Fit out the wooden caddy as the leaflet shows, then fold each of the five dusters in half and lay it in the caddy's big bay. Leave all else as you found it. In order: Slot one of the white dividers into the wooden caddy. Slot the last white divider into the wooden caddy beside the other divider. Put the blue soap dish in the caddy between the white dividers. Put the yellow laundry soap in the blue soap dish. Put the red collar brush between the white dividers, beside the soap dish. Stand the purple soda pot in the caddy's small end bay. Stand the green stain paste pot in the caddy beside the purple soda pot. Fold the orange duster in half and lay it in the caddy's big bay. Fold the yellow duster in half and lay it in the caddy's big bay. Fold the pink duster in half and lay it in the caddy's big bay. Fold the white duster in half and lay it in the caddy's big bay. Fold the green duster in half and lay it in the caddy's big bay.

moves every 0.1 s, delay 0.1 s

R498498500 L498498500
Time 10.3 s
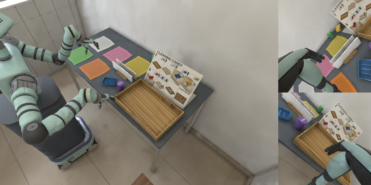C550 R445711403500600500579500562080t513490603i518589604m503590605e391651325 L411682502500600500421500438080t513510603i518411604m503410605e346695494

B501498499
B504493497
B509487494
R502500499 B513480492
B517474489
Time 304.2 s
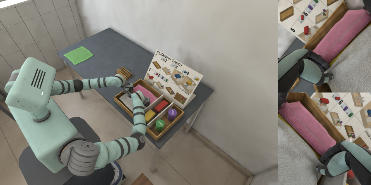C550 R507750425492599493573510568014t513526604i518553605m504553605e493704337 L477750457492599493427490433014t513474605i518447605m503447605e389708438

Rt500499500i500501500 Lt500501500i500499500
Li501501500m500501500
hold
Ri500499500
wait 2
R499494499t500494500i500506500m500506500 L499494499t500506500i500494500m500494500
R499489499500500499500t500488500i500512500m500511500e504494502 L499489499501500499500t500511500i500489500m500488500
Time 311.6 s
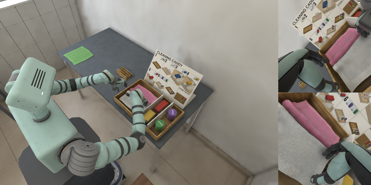C550 R501745421484598485572522566054t512506604i518573605m503573605e493703337 L465724446500600500426500432054t513494605i518427605m503427605e380709441

R496478496502500498500
R493476492504500496500
R492474489505500494500
R491474488506500494500
R491476489506500494500
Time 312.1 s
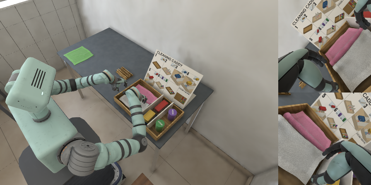C550 R498732417492599493573510567054t513506604i518573605m503573605e496704332 L465724446500600500426500432054t513494605i518427605m503427605e380709441

R492479491504500495500
R494483492503500496500e504497496
R495488494503500497500
R496492496502500498500
R498495498
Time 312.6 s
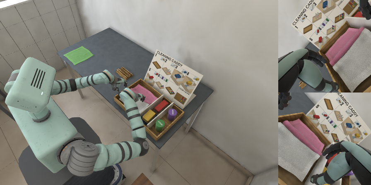C550 R495724414500600500574500568054t512506604i518573605m503573605e497704329 L465724446500600500426500432054t513494605i518427605m503427605e380709441

R499497499
hold
hold
B500501500
B500505500
B501511500
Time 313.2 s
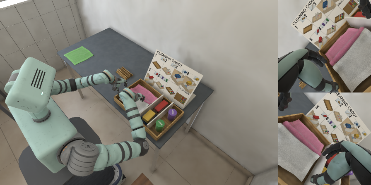C550 R495724414500600500574500568054t512506604i518573605m503573605e497704330 L465724446500600500426500432054t513494605i518427605m503427605e379709442

B501516500
B501522500
B502528500
B502533500
B502538501
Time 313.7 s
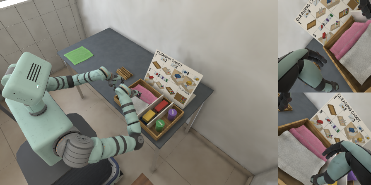C550 R486724425500600500574500568054t513506604i518573605m503573605e488704340 L456724457500600500426500432054t513494605i518427605m503427605e371709452

B502543501
B503547500
B503551500
B503555501
B504559501
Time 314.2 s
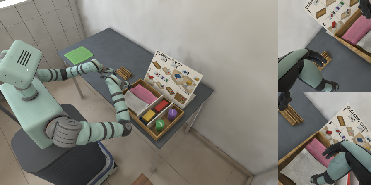C550 R468724445500600500573500568054t513506604i518573605m503573605e470704361 L438724478500600500427500432054t513494605i518427605m503427605e353709472

B504562500
B504565500
B504568501
B504569501
B504571500
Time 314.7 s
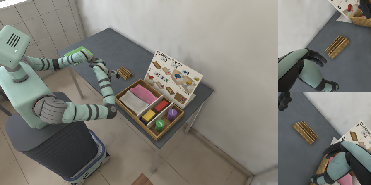C550 R444724474500600500573500568054t513506604i518573605m503573605e446704389 L414724506500600500427500432054t513494605i518427605m503427605e329709500

B504572501
B504572501
B504571500
B504571500
B504571501
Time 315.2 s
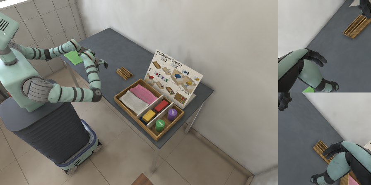C550 R417724504500600500573500568054t513506604i518573605m503573605e420704420 L387724536500600500427500432054t513494605i518427605m503427605e302709531

B504570501
B504568501
B504566501
B504563500
B503560500
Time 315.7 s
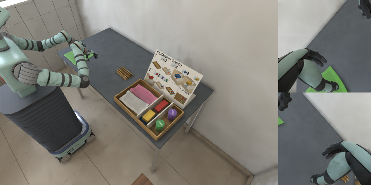C550 R392724533500600500573500568054t513506604i518573605m503573605e396704448 L362724565500600500427500432054t513494605i518427605m503427605e277709559

B503557500
B503553501
B503549501
B503544500
B502539500
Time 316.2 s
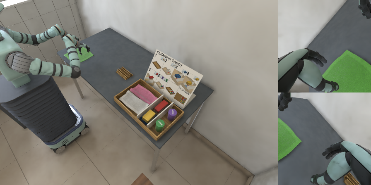C550 R373724555500600500573500569054t513506604i518573605m503573605e377704470 L343724587500600500427500432054t513494605i518427605m503427605e258709581

B502535500
B502530500
B502524500
B501518500
B500513500
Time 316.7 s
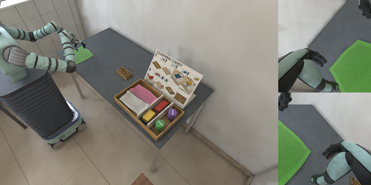C550 R363724567500600500573500569054t513506604i518573605m503573605e367704482 L333724599500600500427500432054t513494605i518427605m503427605e248709592

B500508500
hold
hold
hold
hold
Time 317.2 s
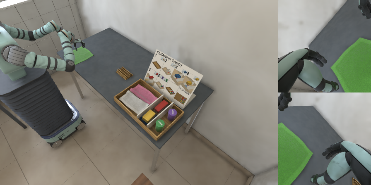C550 R362724568500600500573500569054t512506604i518573605m503573605e365704483 L332724600500600500427500432054t513494605i518427605m503427605e247709594

hold
hold
R499502500 L499502500
R499507500 L499507500
R498513501 L498513501
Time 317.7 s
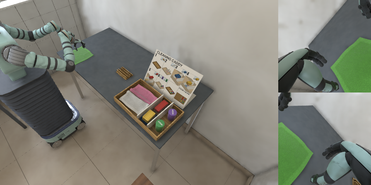C550 R362726568500600500573500569054t513506604i518573605m503573605e365704483 L332726600500600500427500432054t513494605i518427605m503427605e246710593

R498518502 L497517502
R497523504 L496523503
R497527504500499500500 L496527504500499500500
R497530504 L496530504
R497531504 L497531504
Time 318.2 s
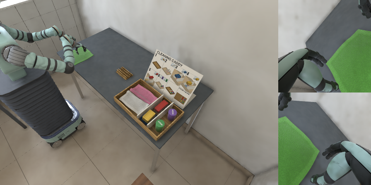C550 R361740570500600499572501569054t512506604i518573605m503573605e362708482 L330740602500600500428500431054t513494605i518427605m503427605e241713591

R497528504 L497529503
R497524503 L497524503
R497519502e498501502 L497519502
R498514502501499499500 L498513502
R499509501 L499509501500499499500
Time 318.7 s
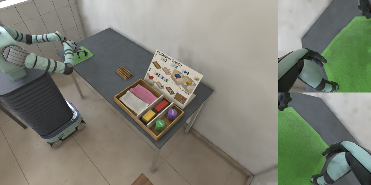C550 R360754573500600500572500570054t512506604i518573605m503573605e359710483 L329754604500600500428500431054t513494605i518427605m503427605e238716590

R499506499500500500500 L499507500
R499505499 L499505498500500500500
R499505499 L499505499
R500505499 L500505499
R500503499 L500504499
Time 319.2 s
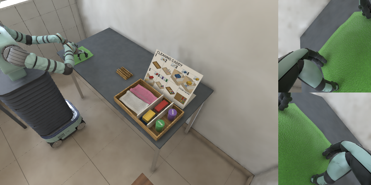C550 R360758573500600500572500570054t513506604i518573605m503573605e358711483 L329758604500600500428500430054t513494605i518427605m503427605e237717589

R500501499
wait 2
Rt500504500i500497500m500497500 Lt500497500i500504500m501503500
Rt500506500i500495500m500495500 Lt500495500i500506500m500505500
hold
Ri500495500m500495500 Lt500495500i500505500m500505500
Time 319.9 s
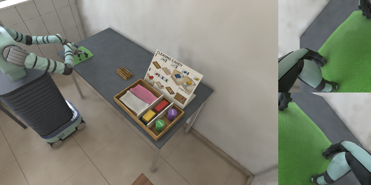C550 R360758573501600500572500570051t513507604i518571605m503572605e358711483 L329758604500600500428500430051t513493605i518430605m503428605e237717589

Rt500505500i500495500m500495500 Li500505500m500505500
Rt500505500i500495500m500495500 Lt500496500i500505500m500505500
Rt500505500i500495500m500495500 Lt500496500i500505500m500505500
Ri500495500m500495500 Lt500496500i500505500m500505500
Rt500505500i500495500m500495500 Lt500495500i500505500m500505500
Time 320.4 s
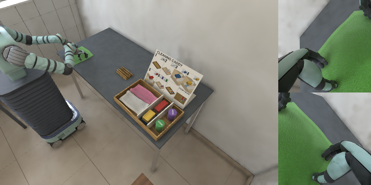C550 R360758573501600500572500570043t513511604i518566606m503567605e358711483 L329758604500600500428500430043t513490605i518435605m503433605e237717589

Ri500494500m500495500 Li500505500m500505500
Rt500505500m500495500 Lt500495500i500505500m500505500
Rt500505500i500494500m500495500 Lt500495500i500505500m500506500
Ri500493500m500495500 Lt500495500i500506500m500506500
Rt500505500m500494500 Lt500494500i500506500m500506500
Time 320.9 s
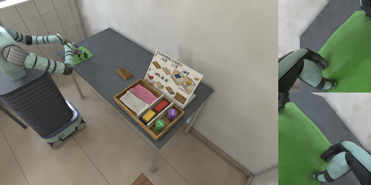C550 R360758573501600500572500570035t513513605i518561606m504562606e358711483 L329758604500600500428500430034t513486605i518440606m503438606e237717589

Rt500505500i500492500m500494500 Li500507500m500506500
Rt500506499i500492499m500494499 Lt500494499i500507499m500507499
Rt500506499i500491499m500494499 Lt500493499i500508499m500507499
Rt500506500i499491499m500494500 Li500508499m501507499
R499500499i499492499m500495500 Lt500495500m501506500
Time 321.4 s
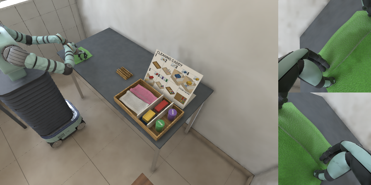C550 R360758573501600500572500570023t513518604i518553606m504555605e358711483 L329758604500600500428500430021t513480604i518448606m503446605e237717589

Rt500505500i500497499m500495500 Lt500495500i500506500m500505500
Rt500506500m500494500 Lt500495500i499507500m500506500
Rt500507500m500494500 Lt500494500i499507500m500506500
Rt500507500m500494500 Lt500494500m500507499
Rt500508499m500498499 Lt500494500i500503498m500507499
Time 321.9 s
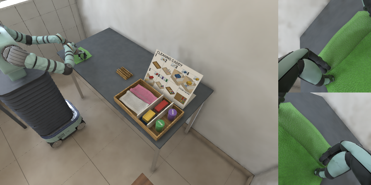C550 R360758573501600500572500570015t512522605i518551605m504550607e358711483 L329758604500600500428500430011t513476605i518452607m503452607e238717589

Rt500509499 Lt500492499i500502498m500508498
Rt500509499 Lt500495499i500502498m500508498
Rt500504499m500498499 Lt501490498i500510497m500505498
Rt501514496i499492498m500493498 Lt502478493i499517494m501508496
Rt503525490i499485495m500489496 Lt504468486i497522489m501511493
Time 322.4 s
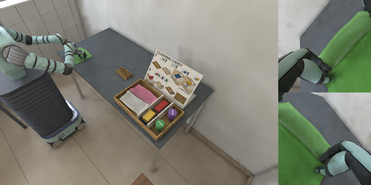C550 R360758573500600500572500570011t513526605i518550605m503550606e358711483 L329758604500600500428500430005t512475605i517457606m503456606e238717589

Rt504531485i499481491m501487494 Lt504466484i498523488m501511493
Ri499484492
Lm503510495
Rt504528486
Li497522488m502511494
hold
R501499499 Lt504467484
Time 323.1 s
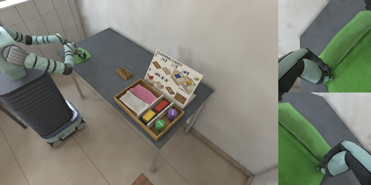C550 R359758573500600500572500570003t512530604i514546604m505546605e358711483 L329758604500600500428500430002t512473605i518458605m502457605e238717589

R501496499 L499497499
R501492499 L499493499e500497504
R500488499 L500490499e501496505
R500486498 L499486499
R499485498 L499484499
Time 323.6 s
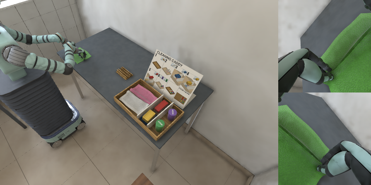C550 R360754573500600500572500570003t512530604i514546604m505546605e359711483 L329754604500600500428500430002t513473605i518458605m502458605e237715590

R499484499 L499483500
R500481499 L499481500
R500478499 L499478500
R500475499e505492504 L500474499
R500471499 L500471499
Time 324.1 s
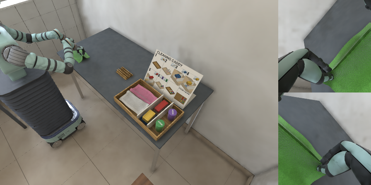C550 R360743573500600500572500570003t512530604i514546604m505546605e361708484 L329743604500600500428500430002t513473605i518458605m502458605e239713592

R501469500 L500469500
R503469500 L502469501
R507469501 L507470502
R512471503 L512471503
R516474504 L516473504
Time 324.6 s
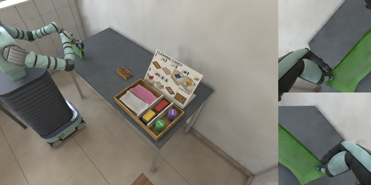C550 R363727574500600500572500570003t512530604i514546604m505546605e363703487 L332727605500600500428500430002t513473605i518458605m502458605e246709595

R518477505 L518476505
R517479505 L516479505
R515481504 L514482504
R512485503e507487503 L512484503
R509487502 L510487502
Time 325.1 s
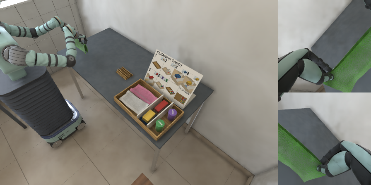C550 R372717577500600500572500570003t512530604i514546604m505546605e367696490 L342717608500600500428500430002t513473605i518458605m502458605e256702596

R507490501 L507491501
R505493501 L504493501
R502496500 L501495501
hold
L499498499
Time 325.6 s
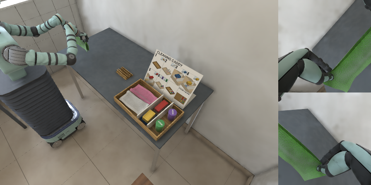C550 R375714578500600500572500570003t512530604i514546604m505546605e368694491 L344714609500600500428500430002t513473605i518458605m502458605e259700596

hold
hold
hold
hold
hold
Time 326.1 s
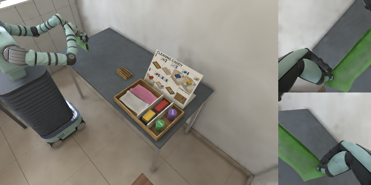C550 R375714578500600500572500570003t512530604i514546604m505546605e368694491 L344714609500600500428500430002t513473605i518458605m502458605e259700596

hold
hold
hold
hold
hold
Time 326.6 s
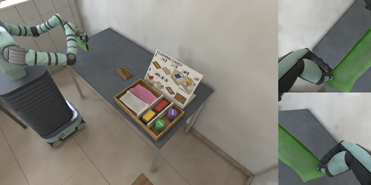C550 R375714578500600500572500570003t512530604i514546604m505546605e368694491 L344714609500600500428500430002t513473605i518458605m502458605e259700596

hold
hold
B500499500
B501495500
B501490500
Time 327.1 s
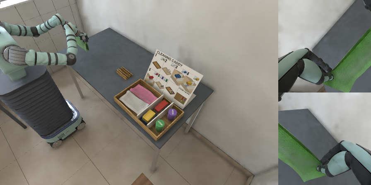C550 R375714577501600500572500570003t512530604i514546604m505546605e369694490 L344714609500600500428500430002t513473605i518458605m502458605e259700595

B502484500
B503478499
B504472499
B504467499
B505462499
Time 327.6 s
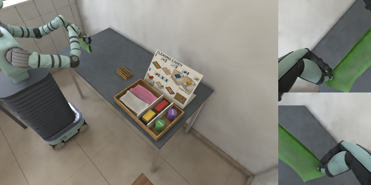C550 R386714569500600500572500569003t512530604i514546604m505546605e379694482 L356714600500600500428500431002t513473605i518458605m502458605e270700587

B506457499
B506453499
B506448499
B507444499
B508441498
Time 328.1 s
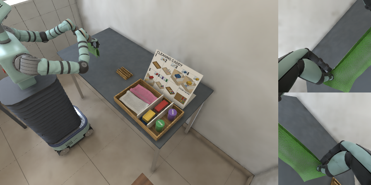C550 R408714551500600500572500569003t512530604i514546604m505546605e401694464 L377714583500600500428500431002t513473605i518458605m502458605e292700570

B508438498
B508435498
R500498498 B508433498
B509431499
B509430499
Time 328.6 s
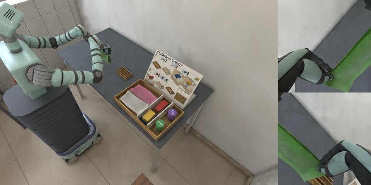C550 R437714527500600500573500569003t512530604i514546604m505546605e430694440 L407714559500600500427500431002t513473605i518458605m502458605e321700547

B509429498
B509429498
B509429498
B509429498
B509430498
